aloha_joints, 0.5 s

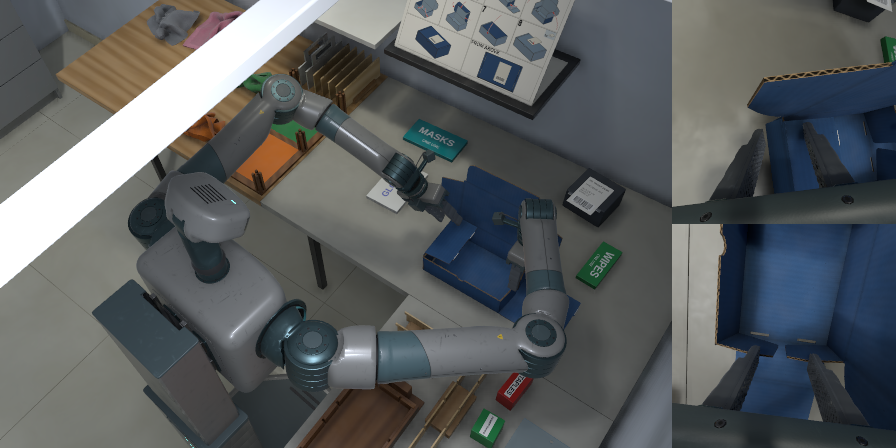R joints 82 48 -88 85 86 -87 -58, 660 -361 86, -2 0 -100, 100 8 -2, 62. L joints 98 9 -117 90 72 -40 103, 689 -113 89, 37 -37 -85, 7 -90 43, 50. Torso joints 694. Base. Camera -239 -719 1598, 38 45 -81, 67 -73 -8
[1.703, 0.150, -2.042, 1.571, 1.259, -0.695, 1.803, 0.39, 1.439, 0.846, -1.530, 1.492, 1.501, -1.517, -1.004, 0.49, 0.694, 0.000, 0.000, 0.000]

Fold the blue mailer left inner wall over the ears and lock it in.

[1.719, -0.043, -2.119, 1.484, 1.168, -0.873, 1.931, 0.39, 1.418, 0.837, -1.541, 1.474, 1.494, -1.501, -1.016, 0.51, 0.694, 0.000, 0.000, 0.000]
